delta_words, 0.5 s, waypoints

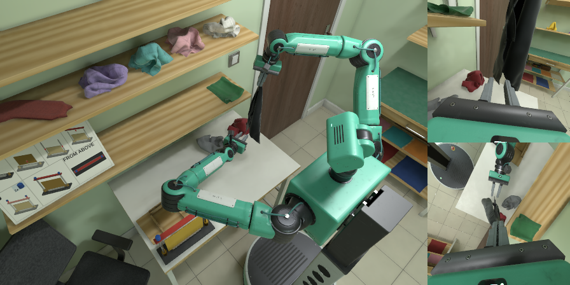R 201 795 994, -20 98 1, -97 -20 16, 2. L 147 1115 957, 52 27 81, 84 1 -54, 24. Base. Camera 1405, -1 77 63, 100 1 0

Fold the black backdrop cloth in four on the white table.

R right 0 tipaway 0 close 2 L right 5 down 2 away 8 tipaway 0 B500500500
